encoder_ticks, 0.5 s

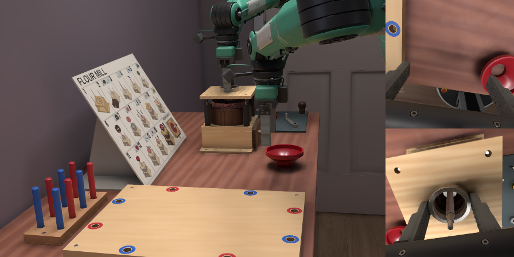R joints 98 26 -101 98 -84 81 -108, 575 -63 981, -1 0 -100, -1 -100 0, 57. L joints 99 59 -111 130 -96 76 -109, 428 249 925, 0 0 -100, -1 -100 0, 110. Torso joints 638. Base. Camera 317 1379 1253, 24 -93 -26, -97 -24 -6
3162,2338,897,3166,1093,2974,823,57,3170,2717,780,3532,958,2917,807,110,638,0,0,2048

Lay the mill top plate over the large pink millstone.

3155,2339,892,3167,1085,2967,824,47,3170,2717,780,3532,958,2917,807,110,638,0,0,2048
